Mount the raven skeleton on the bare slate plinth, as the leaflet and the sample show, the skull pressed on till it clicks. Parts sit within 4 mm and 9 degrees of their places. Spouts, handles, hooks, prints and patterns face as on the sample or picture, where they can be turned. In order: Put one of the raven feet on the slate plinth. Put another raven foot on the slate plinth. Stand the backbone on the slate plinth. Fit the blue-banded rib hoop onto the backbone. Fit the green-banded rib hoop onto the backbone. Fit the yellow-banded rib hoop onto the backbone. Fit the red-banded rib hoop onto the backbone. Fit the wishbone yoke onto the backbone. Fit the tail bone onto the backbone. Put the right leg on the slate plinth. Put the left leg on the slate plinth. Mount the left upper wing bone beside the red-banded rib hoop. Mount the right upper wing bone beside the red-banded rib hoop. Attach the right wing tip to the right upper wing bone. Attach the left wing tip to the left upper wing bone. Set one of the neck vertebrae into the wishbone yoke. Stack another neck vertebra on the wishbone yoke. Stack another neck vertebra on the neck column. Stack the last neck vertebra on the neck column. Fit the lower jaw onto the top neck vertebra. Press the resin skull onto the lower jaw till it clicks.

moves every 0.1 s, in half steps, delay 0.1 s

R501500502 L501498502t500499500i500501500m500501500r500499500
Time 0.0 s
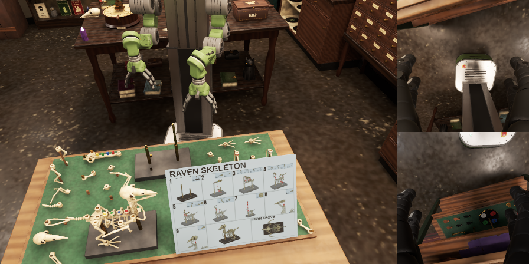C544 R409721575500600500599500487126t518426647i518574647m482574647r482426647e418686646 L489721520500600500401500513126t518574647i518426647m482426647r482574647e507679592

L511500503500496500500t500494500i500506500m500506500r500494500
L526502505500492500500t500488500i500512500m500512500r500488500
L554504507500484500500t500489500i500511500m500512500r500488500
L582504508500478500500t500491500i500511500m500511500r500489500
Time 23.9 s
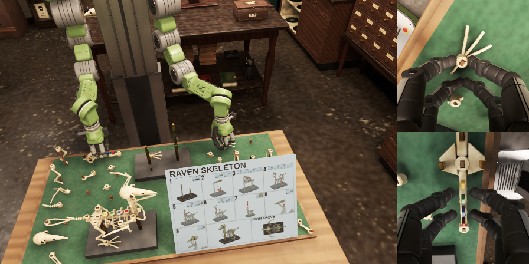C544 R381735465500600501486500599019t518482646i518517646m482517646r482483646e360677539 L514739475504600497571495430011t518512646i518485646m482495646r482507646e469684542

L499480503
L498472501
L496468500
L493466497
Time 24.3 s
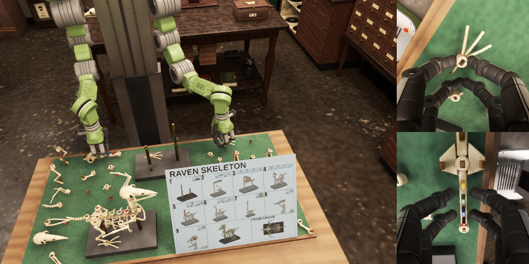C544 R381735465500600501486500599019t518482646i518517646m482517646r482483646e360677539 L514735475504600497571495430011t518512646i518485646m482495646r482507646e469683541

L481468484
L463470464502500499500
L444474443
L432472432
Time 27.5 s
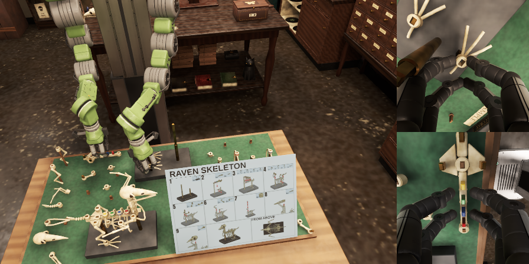C544 R381735465501600501486500599019t518482646i518517646m482517646r482483646e360677539 L435729436507600498571494430010t518511645i518485646m482496646r482506646e445673513

L501510509500504504500
L500510507
L500510504
L501510502
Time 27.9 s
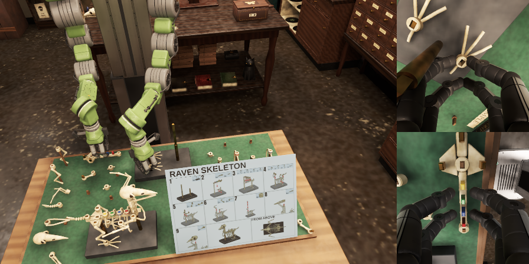C544 R381735465501600501486500599019t518482646i518517646m482517646r482483646e360677539 L435731437505600498569495428010t518511645i518485646m482496646r482506646e446674514

L501510502
L501510502
L499512503
L501510502
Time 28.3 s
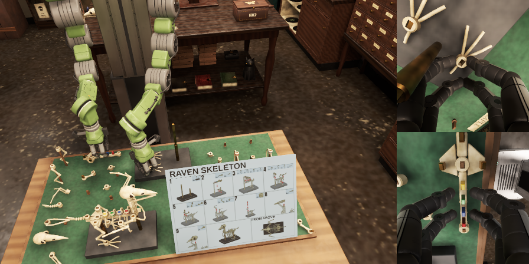C544 R381735465501600501486500599019t518482646i518517646m482517646r482483646e360677539 L435733437505600498569496428010t518511645i518485646m482496646r482506646e446675514

L501508502
hold
hold
Lt500483492i500527487m500526484r500475485
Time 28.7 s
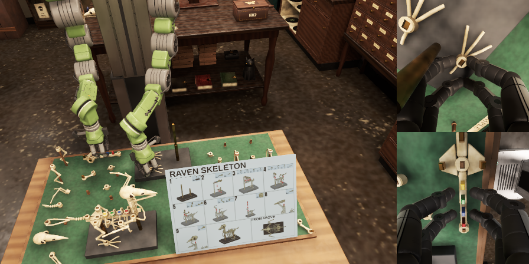C544 R381735465501600501486500599019t518482646i518517646m482517646r482483646e360677539 L435735437505600498569495428010t518511645i518485646m482496646r482506646e446675514

Lt500492497i500513495m500513494r500487494
Lt500501500i500501500m500501500r500499500
Li500499500m500499500r500501500
Lt500501500i500499500m500498500r500501500
Lt500502499i500498499m500498499r500501499
Lt500503500i500497500m500497500r500502500
Lt500508500i500493500m500488500r500510500
Lt500508501m500485501
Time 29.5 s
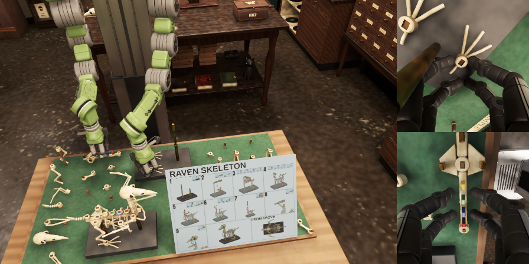C544 R381735465501600501486500599019t518482646i518517646m482517646r482483646e360677539 L435735436505600498569495428017t518514645i518481646m482494646r482509646e446675514

Lt500504501i500493501m500484501r500508500
Lt500500501i500495501m500487501
R499504503 L500490504i500497501m500490501
R499514503498500501500 L500476504
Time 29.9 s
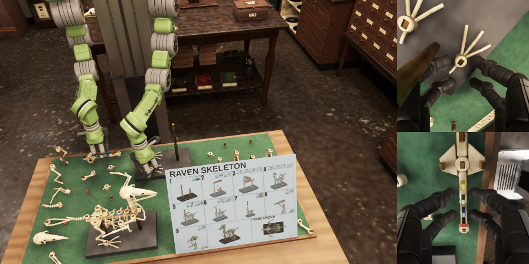C544 R381735465500600501486500599019t518482646i518517646m482517646r482483646e360677539 L435735436505600498569495428029t518521647i518476646m482480646r482519646e446675514

R499522503 L499448503i500501500m500499500r500501500
R501524502 L500420500i500503500m500504500
R499516503t500505500i500496500m500496500r500504500 L501404502i500505500m500506500
L503400501i500505500
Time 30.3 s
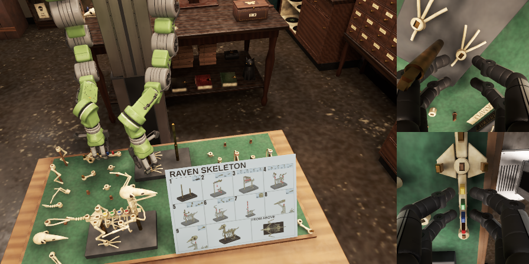C544 R380739465500600500486500599019t518482646i518517646m482517646r482483646e360679540 L435725437505600498569495428029t518520647i518475647m482475646r482520646e445673514

R499500503t500505500i500495500m500495500r500505500 L514420500501494497500
R501500502t500505500i500495500m500495500r500505500 L531448500501486497500
Rt500501500i500495500m500495500r500505500 L553472498500478496500
Rt500504498i500494498m500494498r500505498 L572480495499472494500
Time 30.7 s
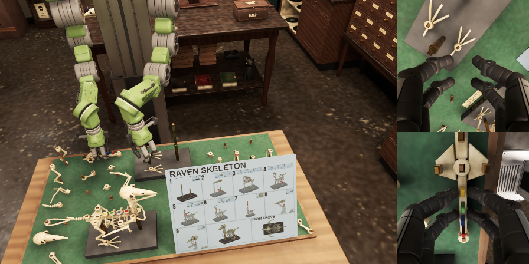C544 R380740465500600500486500599010t518488647i518513647m482513647r482487647e360679540 L438710436506600498572494431024t518520647i518479647m482480647r482520646e446667512

Rt500511494i500483492m500483492r500516492 L585482492496466490500
Rt500519491i500474486m500474486r500526486 L587484493495462491500
Rt500520490i500473484m500472484r500528484 L588484495493462493500e527492495
Ri500473485m500473485r500527485 L588484495493464493500e528492492
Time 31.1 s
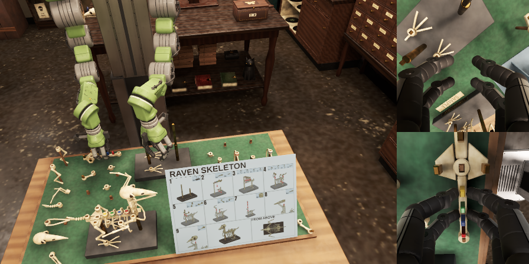C544 R380740465500600500486500599006t518489646i518511646m482511646r482489646e360679540 L454706435511599497585489449024t518520647i518480647m482480647r482520646e451666511

L587484496495464491500e527492490
L587486496492464491500e529496489
L588484495492462491500
L588484495490464492500
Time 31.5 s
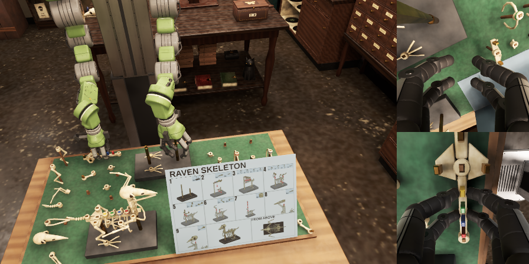C544 R380740465500600500486500599006t518489646i518511646m482511646r482489646e360679540 L472703434517598497595483473024t518520647i518480647m482480647r482520646e457664510

R501494502 L588484495490464492500
R501488502 L585488497490464492500
R501478502 L579494503490464492500
R499472503 L571504512489464493500
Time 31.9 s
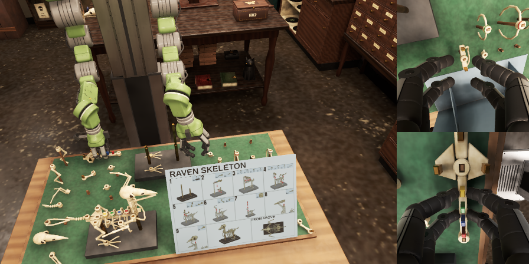C544 R380739465500600500486500599006t518489646i518511646m482511646r482489646e360679540 L490700432523597496597477500024t518520647i518480647m482480647r482520646e464663508

R503466501 L568510519489464493500
R507462500 L566514520488464491500
R525452499 L566514520488464491500
R551442495 L565514518486466492500
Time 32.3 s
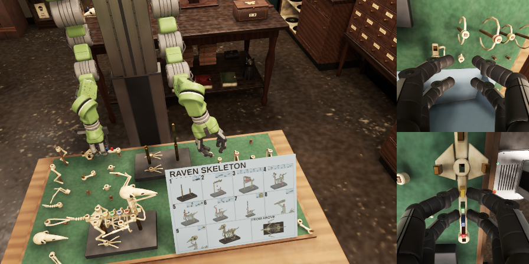C544 R381733465500600500486500599006t518489646i518511646m482511646r482489646e360677539 L505702435529596495593473527024t518520647i518480647m482480647r482520646e468666509

R573432488 L565512518487466494500
R585428485 L565512518487466494500
R589424485 L565512518486464492500
R589424487 L565514518483466492500
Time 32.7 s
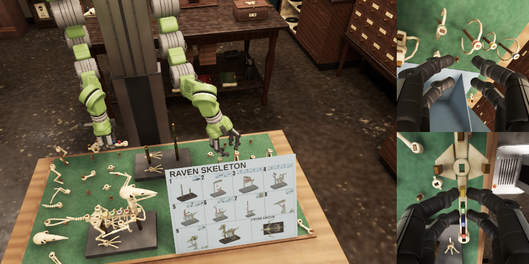C544 R394720463500600500486500599006t518489646i518511646m482511646r482489646e364672533 L518705438535594494582473551024t518520647i518480647m482480647r482520646e473670512

R587424489 L566514520484466493500
R587424489 L565512521484466493500
R587424489 L564512519484466493500
R586424487e556438454 L563512518481468493500
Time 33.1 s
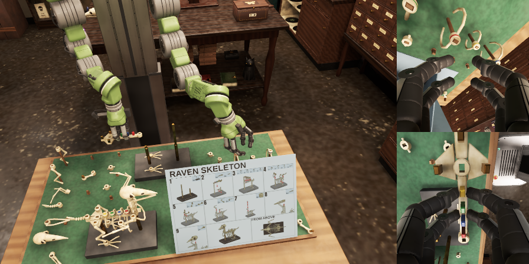C544 R413705460499600500486500599006t518489646i518511646m482511646r482489646e374663523 L532708442541591494565476572024t518520647i518480647m482480647r482520646e477672514

R586424487e555430456 L565512518481468493500e511504507
R589422487e557424460 L565512518481466493500e523506507
R585426490e558426461 L564512519481466493500e524508504
R580426488 L564510519480468494500e524504504
